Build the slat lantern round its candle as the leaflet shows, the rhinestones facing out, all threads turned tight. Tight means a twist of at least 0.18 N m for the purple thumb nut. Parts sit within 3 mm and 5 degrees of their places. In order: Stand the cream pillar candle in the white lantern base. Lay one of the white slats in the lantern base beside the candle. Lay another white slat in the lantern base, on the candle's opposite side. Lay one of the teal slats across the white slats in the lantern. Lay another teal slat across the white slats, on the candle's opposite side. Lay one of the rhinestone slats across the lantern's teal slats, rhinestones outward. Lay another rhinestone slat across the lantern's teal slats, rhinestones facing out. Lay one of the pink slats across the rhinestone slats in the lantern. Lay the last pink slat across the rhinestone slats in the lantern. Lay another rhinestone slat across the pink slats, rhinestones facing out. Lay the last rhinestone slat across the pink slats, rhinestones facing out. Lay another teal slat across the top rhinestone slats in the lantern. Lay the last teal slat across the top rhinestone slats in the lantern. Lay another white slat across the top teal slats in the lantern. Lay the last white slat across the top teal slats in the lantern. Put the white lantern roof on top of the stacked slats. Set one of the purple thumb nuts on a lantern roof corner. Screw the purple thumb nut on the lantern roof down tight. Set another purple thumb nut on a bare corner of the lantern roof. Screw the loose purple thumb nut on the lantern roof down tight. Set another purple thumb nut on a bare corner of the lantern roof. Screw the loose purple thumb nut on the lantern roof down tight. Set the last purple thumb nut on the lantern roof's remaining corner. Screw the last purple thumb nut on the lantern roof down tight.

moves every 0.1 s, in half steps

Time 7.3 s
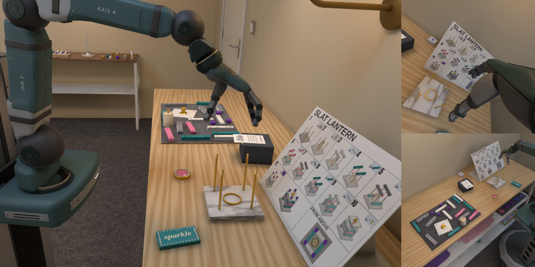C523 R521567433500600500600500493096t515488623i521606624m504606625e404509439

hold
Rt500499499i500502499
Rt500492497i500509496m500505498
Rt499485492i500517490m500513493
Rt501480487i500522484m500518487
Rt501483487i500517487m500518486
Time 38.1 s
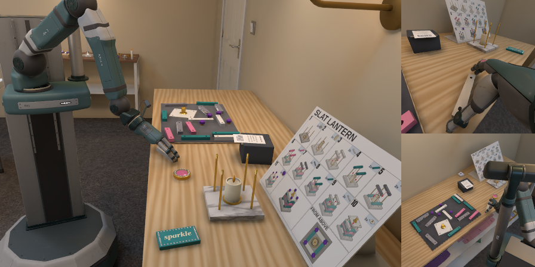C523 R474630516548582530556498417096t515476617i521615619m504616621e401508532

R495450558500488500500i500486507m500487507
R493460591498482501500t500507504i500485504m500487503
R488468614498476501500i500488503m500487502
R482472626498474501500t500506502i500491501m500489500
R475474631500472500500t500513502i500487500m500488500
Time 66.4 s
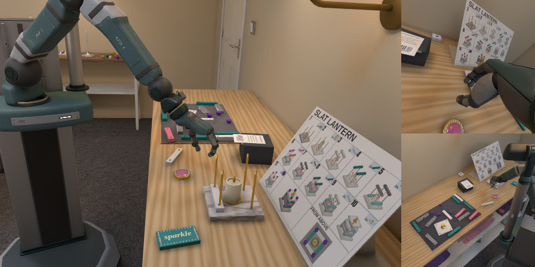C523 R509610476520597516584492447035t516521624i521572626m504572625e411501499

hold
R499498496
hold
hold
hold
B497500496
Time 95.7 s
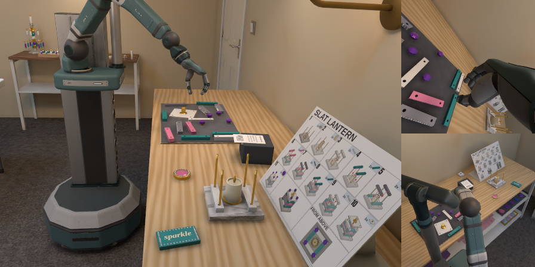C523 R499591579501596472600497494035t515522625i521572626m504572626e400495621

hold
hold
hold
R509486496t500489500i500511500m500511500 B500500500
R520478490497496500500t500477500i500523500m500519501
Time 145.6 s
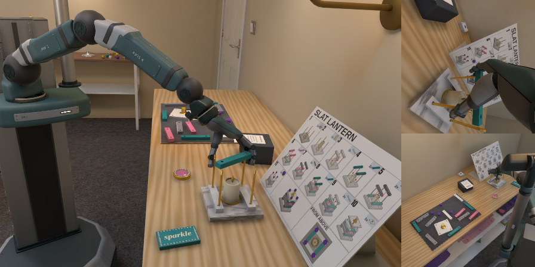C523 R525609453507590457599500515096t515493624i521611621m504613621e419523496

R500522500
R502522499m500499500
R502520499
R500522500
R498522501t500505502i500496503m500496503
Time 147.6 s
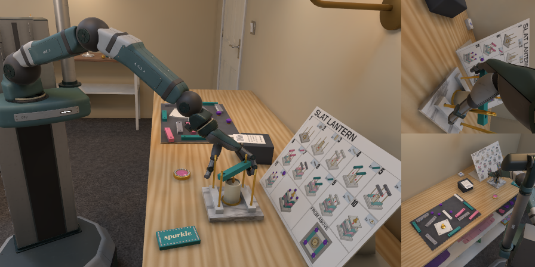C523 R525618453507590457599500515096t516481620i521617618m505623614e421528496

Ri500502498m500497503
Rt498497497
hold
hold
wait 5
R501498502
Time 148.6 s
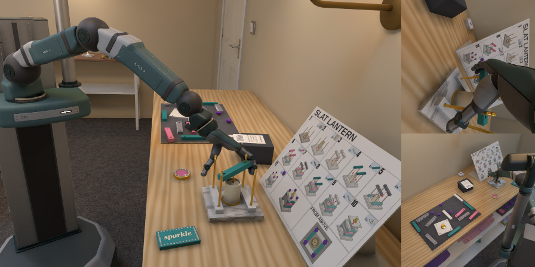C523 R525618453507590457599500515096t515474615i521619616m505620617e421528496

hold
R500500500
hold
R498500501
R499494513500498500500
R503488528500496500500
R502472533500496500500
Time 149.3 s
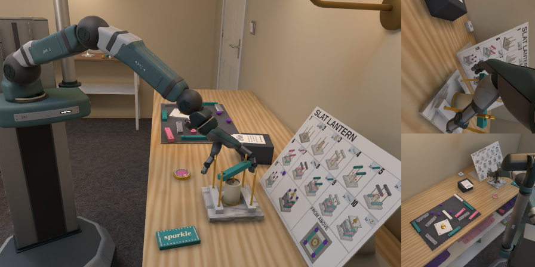C523 R526617456507590457599500517096t515474615i521619616m505620617e421527497

R501456529500496500500
R498444518
R498440511500498500500
R500438507
R500442507
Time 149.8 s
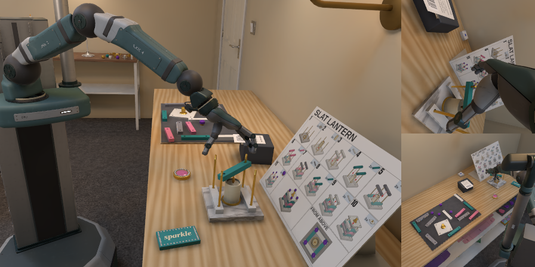C523 R526602460509590457598500519096t515474615i521619616m505620617e417518500

R499462506
hold
hold
R500500497
R499496498t500502501i500495503m500496503
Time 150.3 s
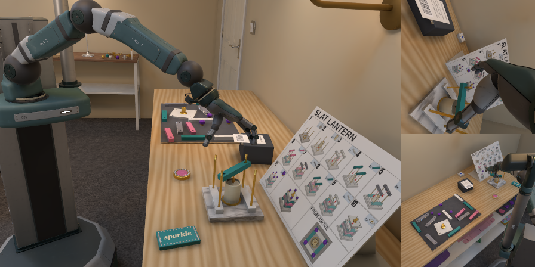C523 R526598461509590457598500519096t515474615i521619616m505620617e416516501

R502474499504506499500t500512507i500488508m500489508
R506452498511514495500i500488508m499489508
R510456490523530488500i500486506m499488505
R515476480537546483500i500485503m500486502
R517494473545554480500t500513503m500487501
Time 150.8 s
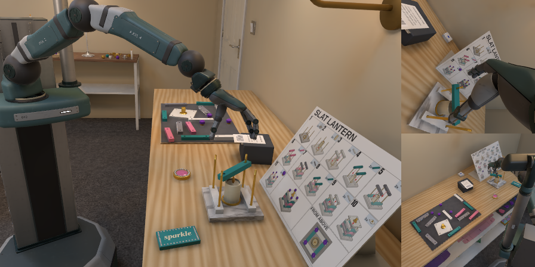C523 R528590460508596472600491497096t515486622i521601625m504604625e415515500

R517498473545554478500t500511502i500487500m500487500
R516498474544554476500i500488500m500488500
R515500472544552476500t500506500i500487500m500488500
R515504472545552478500t500513500i500487500m500488500
R513510474544550476500t500513500i500488500m500488500
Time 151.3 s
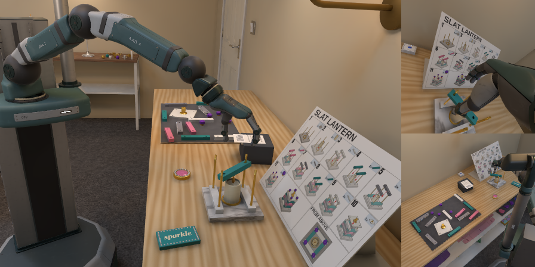C523 R533590454523597507582484444066t515501624i521581625m504584625e416520496

R510520480533538481500t500512500i500495500m500488500
R506528488521524488500t500512500i500495500m500495500
R503522493511512495500t500512500m500496500
Rt501501500i500498500
Rt501503499i500495499m500496499
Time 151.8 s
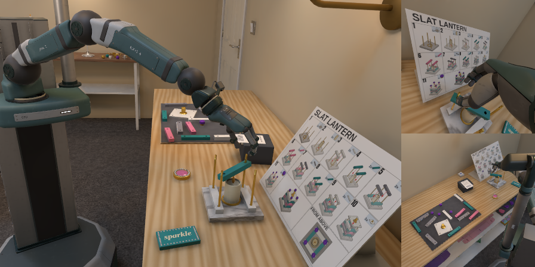C523 R535594451535592518567489426039t515519624i521573625m504573625e418523494

Rt500499500i501500500m500499500
Rt500505500i500498500m500499500
Ri500501500m500501500
Rt500503500i500498500m500499500
Ri500501500m500501500
hold
Rm500501500
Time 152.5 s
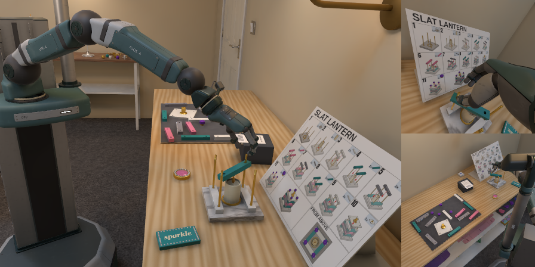C523 R535594451535592518567489426035t515522624i521572625m504572625e418523494

R500500500
hold
R500502500
R500516497503498510500
R502532496505498521500
R502542496506498518500
R499544498
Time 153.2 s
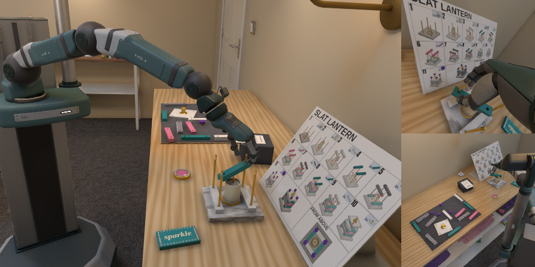C523 R535602451525594522569499427035t515522624i521572625m504572625e421531492

R498538501
R500532500
R500520500
R499508498
hold
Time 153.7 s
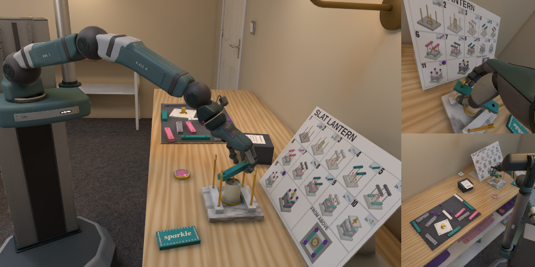C523 R535607451525594522569499427035t515522624i521572625m504572625e422534492

R500500500
Rt500504500i500496500m500495500
hold
Rt500504500i500496500m500495500
Rt500504500i500496500m500495500
Ri500496500m500495500
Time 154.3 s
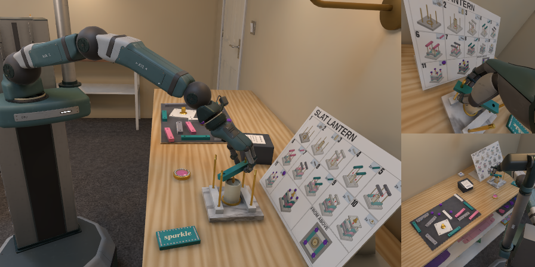C523 R535608451525594522569499427025t516526624i521567625m504566625e422534492

Rt500503500i500496500m500495500
Rt499503500i500496500m500495500
Rt499504500i500496500m500495500
Rt500504500i500496500m500495500
Rt500504500i500496500m500495500
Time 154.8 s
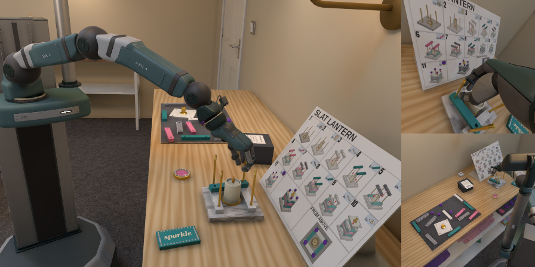C523 R535608451525594522569499427013t515531624i521561625m504558625e422534492

Rt500504500i500496500m500495500
Rt500504500i500496500m500495500
Rt500504500i500495500m500495500
Rt500504500i500495500
Rt500504500i500495500
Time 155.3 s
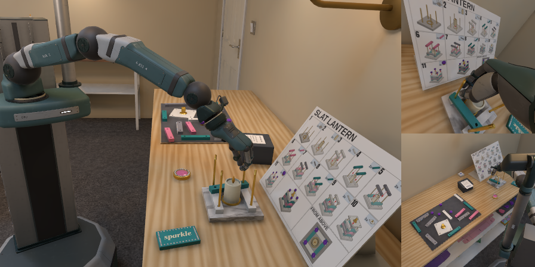C523 R535608451525594522569499427001t515537624i521555626m504551626e422534492

Rt500504500i500500499
Rt500504500i500501499
Rt500501500i500497499m500499500
Rt500504498i500493499m500498499
Rt501509496i499489497m500496498
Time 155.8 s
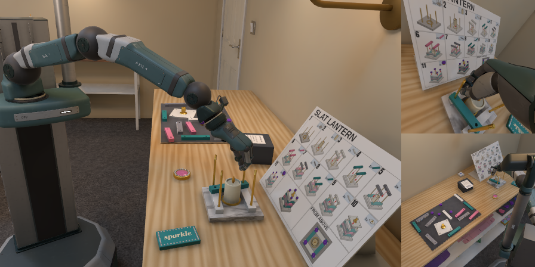C523 R535608451525594522569499427000t515541624i521554626m504550625e422534492

Rt501513494i499487495m500495497
R498498501t501512495
R500482503t501505497i500495497m500502499
R500460503498498501500t500492501i500507500m500510501
R502444503491488504500t500481501i500515500m499518501
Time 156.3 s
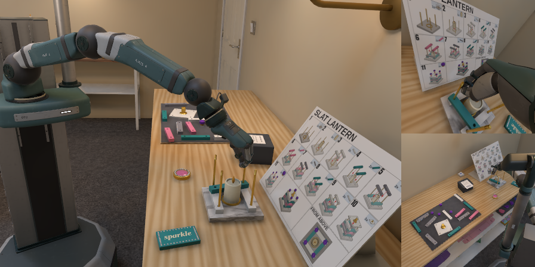C523 R535604450524595521569499427000t515543622i521554625m504551624e421532492

R503440505482476506500t500481502m501514500
R507460507467462509500i500511500m501512500
R510484507458448513500m501506501
R511498509452444515500m500504501
R510502510452442515500
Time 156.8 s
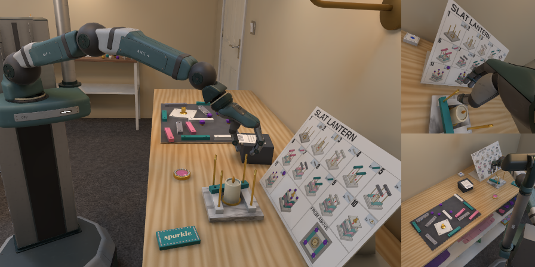C523 R536596451511599497591488461030t515524624i521569625m504569625e422532494

R507500510449442514500
R507500510449442514500
R507502510448444513500
R504504509448444513500
R504502509448446513500
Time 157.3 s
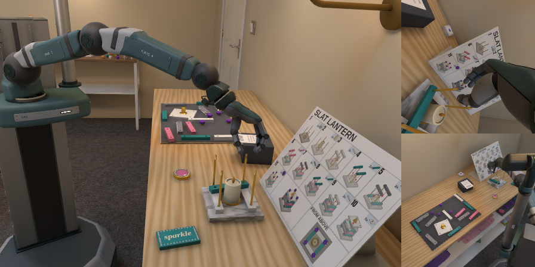C523 R538596452512589455598496518030t515524624i521569625m504569625e423531497

R503504508446446514500
R505504507446446514500
R503508505446448514500
R501528504454456511500
R500554503466468507500
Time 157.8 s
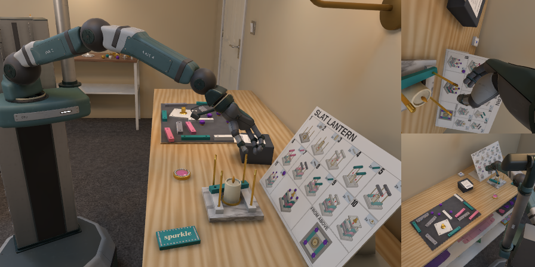C523 R540598453531562428579526556030t515524624i521569625m504569625e423529499

R501570502481482504500
R500572500
R500572500
R500568500
R500558500
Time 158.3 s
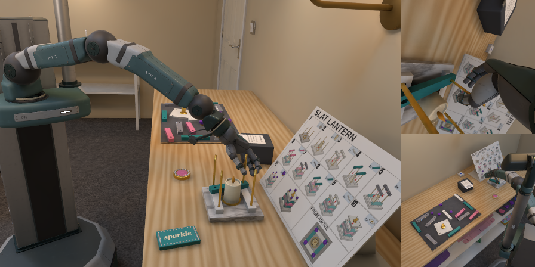C523 R540617453536556425574532560030t515524624i521569625m504569625e426538499

R500542500500500500500
R498524501
hold
hold
hold
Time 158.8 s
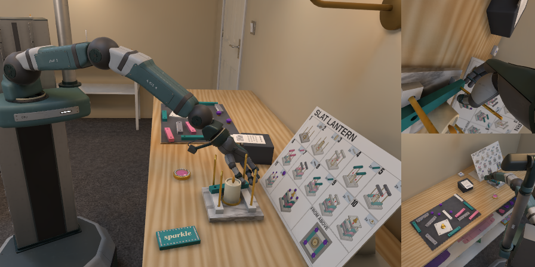C523 R540623453536556425574532560030t515524624i521569625m504569625e427542498

hold
R495498496
R488498494
R487500495
R486500498
R486500498500500500500
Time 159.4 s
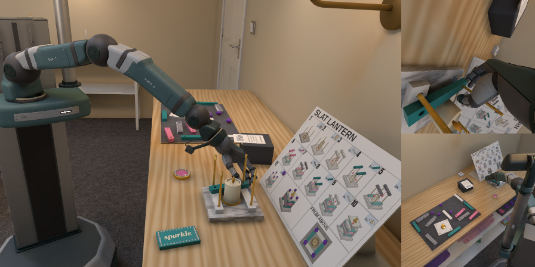C523 R538622452535556425574532559031t515524624i521570625m504569625e426539498

R486500498
R483500497501502502500
R482502498i500494499
R480502500i500491499
R480502500i500489499
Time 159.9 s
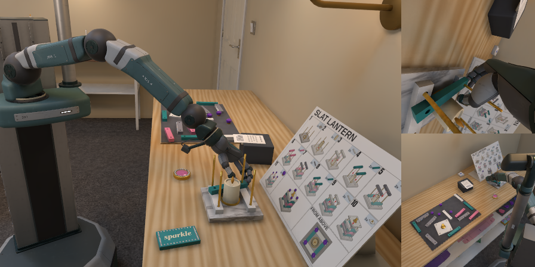C523 R534622452535556425575532558034t515524624i521577626m504569625e425536498

R480502500i501487498
R482502498i501485498
Ri501484497
R492502496i500485497
Ri500486497
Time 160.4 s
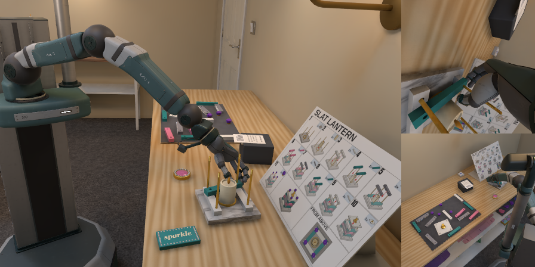C523 R532622452535556425575532558032t515524624i522572626m504569625e424533498

Ri500486497
hold
R495500496500500500500i499488497
hold
hold
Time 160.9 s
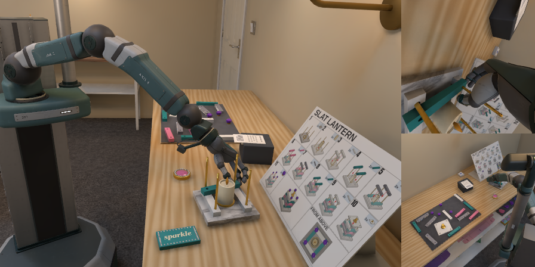C523 R531623452534556425575532558029t515524624i521566625m504569625e424533498

Ri499492498
Ri499494498
Ri499495499
Ri500497499
Ri500498499
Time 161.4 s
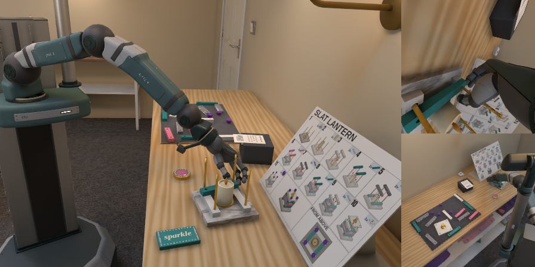C523 R531623452534556425575532558028t515524624i521564624m504569625e424533498

Ri501499500
R497500500i501500500
R490500500i500501500
R484500499i500501500
R482500498500502500500
R480500497i500499500
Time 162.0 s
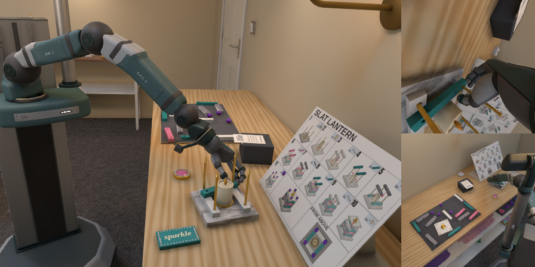C523 R529622452534556424575532558031t515524624i521570625m504569625e423531498

R480502497
R480500497i500495499
R480502497i501493499
R482502496i501491499
Ri501489499
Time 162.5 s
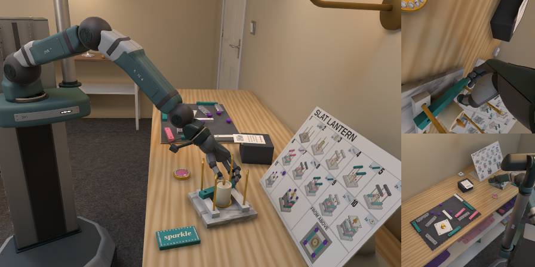C523 R525622452534556424575532557033t515524624i521575626m504569625e421527498

Ri501488498
Ri500487498
hold
Ri500489497
Ri500489497
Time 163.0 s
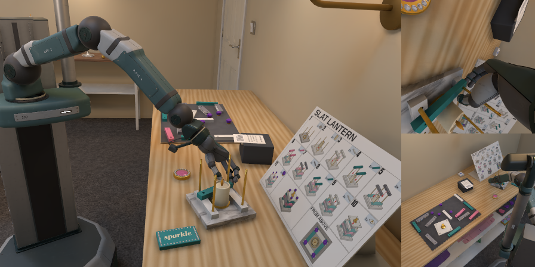C523 R525622452534556424575532557031t515524624i522570626m504569625e421527498

hold
Ri499492498
hold
Ri499494499
hold
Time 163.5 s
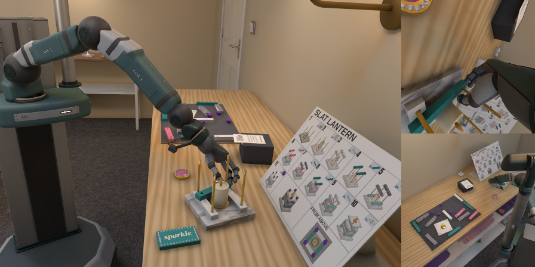C523 R524623452533556424575533557029t515524624i521566625m504569625e421527497

Ri499496499
hold
Ri500497499
Ri500498500
R499490498i500499500
R499464498i500499500
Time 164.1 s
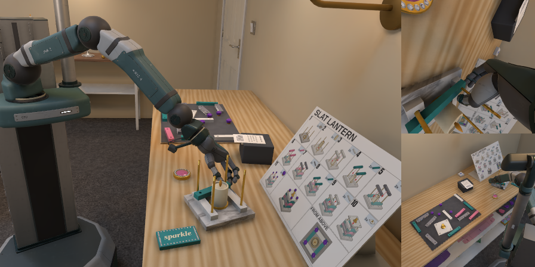C523 R524622451533556424575533557029t515524624i521566625m504569625e421527497

R500436500i500501500
R500414500i500502500
R499402506i500504501
R497396520504502499500
R489406543510504497500
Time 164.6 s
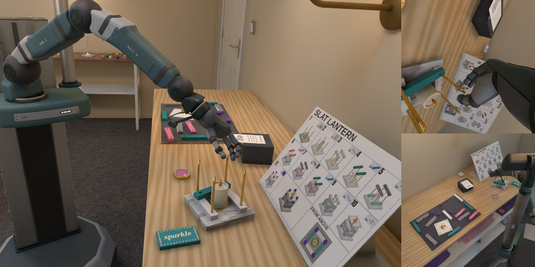C523 R524602452534556424575532557030t515524624i521568625m504569625e414514500

R480438578518506494500
R473470610524506493500
R469488622527508493500
R468494624528508495500
R468492624528506495500
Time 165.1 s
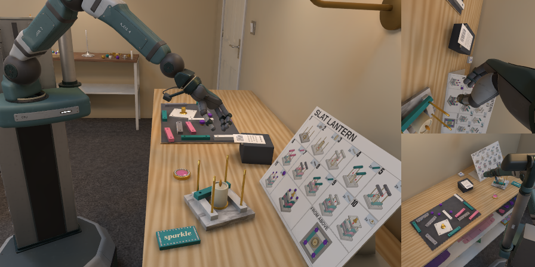C523 R517590481533570436580514558030t515524624i521569626m504569625e405500512

R469490622528506495500
R471490619528504497500
R475488609524504500500
R477488595522502499500
R482492574516502498500
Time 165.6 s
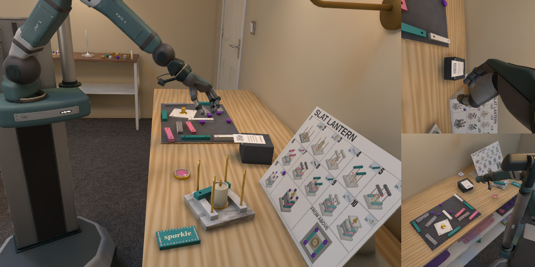C523 R509588512533582453583499556030t515524624i521569626m504569625e397493521

R490496541510502500500
hold
R501500502500500500500
hold
hold
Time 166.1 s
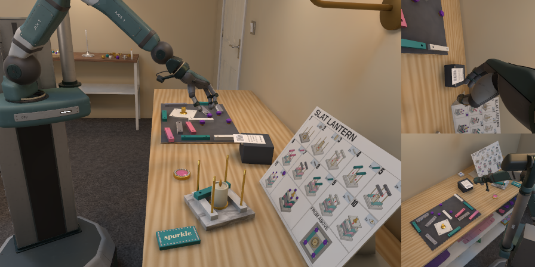C523 R508587517533584456583496555030t515524624i521569626m504569625e396492523

B501500499
B508500495
B519500487
B532499477
R501502494 B542499468
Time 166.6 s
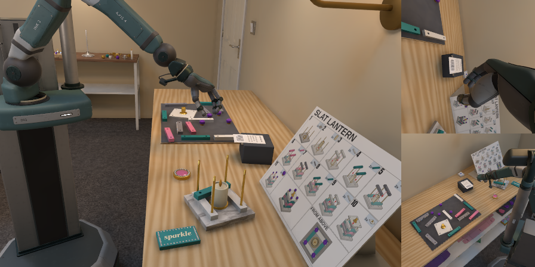C523 R512587500531583454586496551030t515524624i521569626m504569625e399492514

B551498463
B558498459
R500500497 B563497457
B565497455
B565497455
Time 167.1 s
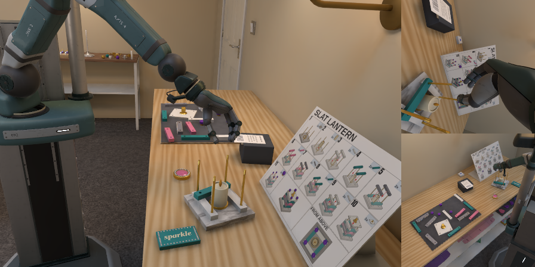C523 R520587444523584450593496537030t515524624i521569626m504569625e411492478

B563497458
B557498461
B551498466
B542499471
B531499478
